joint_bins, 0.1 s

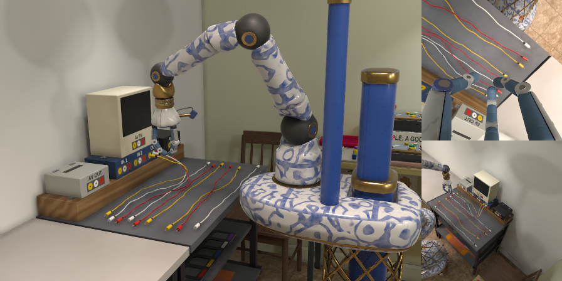R joints -64 28 -61 107 23 61 -101, 465 96 218, 0 -7 -100, -9 99 -7, 23, tips 0 -34 147, 10 6 146, -10 6 147. Torso joints 544. Base. Camera -211 1329 608, 38 -89 -25, -92 -39 -2

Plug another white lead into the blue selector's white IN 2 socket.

135 141 136 116 134 128 131 41 128 128 128 128 128 128 128 128 128 128 128 128 128
